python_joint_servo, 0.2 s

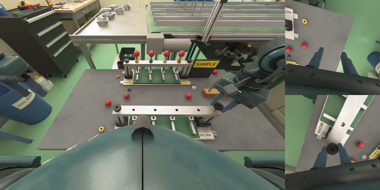R joints 90 81 -80 136 -83 96 -73, 302 -298 163, 0 0 -100, 78 62 0, 30. L joints 90 87 -67 125 104 -109 40, 311 371 231, 0 0 -100, 0 100 0, 49. Torso joints 357. Base. Head 0 52. Camera 105 0 478, 62 0 -78, 0 -100 0
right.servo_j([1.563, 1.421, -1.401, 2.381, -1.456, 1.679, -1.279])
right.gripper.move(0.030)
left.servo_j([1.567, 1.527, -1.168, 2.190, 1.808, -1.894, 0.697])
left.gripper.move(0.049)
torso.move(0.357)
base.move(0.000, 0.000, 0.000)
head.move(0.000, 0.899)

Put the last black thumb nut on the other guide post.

right.servo_j([1.558, 1.423, -1.404, 2.383, -1.463, 1.674, -1.280])
right.gripper.move(0.001)
